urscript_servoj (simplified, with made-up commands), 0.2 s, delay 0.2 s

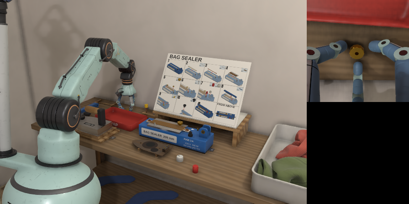R joints -4 47 64 -1 59 -46, 612 44 18, 0 0 -100, 64 77 0, 42, tips 0 -29 147, 25 15 147, -25 15 146. Torso joints 204. Base. Camera -847 -668 665, 87 33 -35, 35 -94 -1
servoj([-0.0686, 0.8250, 1.1111, -0.0129, 1.0298, -0.7975])
rq_move(179)
set_thumb([0.000, -0.029, 0.147])
set_index([0.025, 0.015, 0.147])
set_middle([-0.025, 0.015, 0.146])
set_torso([0.204])
set_base([0.000, 0.000, 0.0000])

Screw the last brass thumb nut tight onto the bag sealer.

servoj([-0.0695, 0.8260, 1.1165, -0.0133, 1.0219, -0.7962])
rq_move(189)
set_thumb([0.000, -0.024, 0.147])
set_index([0.021, 0.012, 0.147])
set_middle([-0.022, 0.013, 0.146])
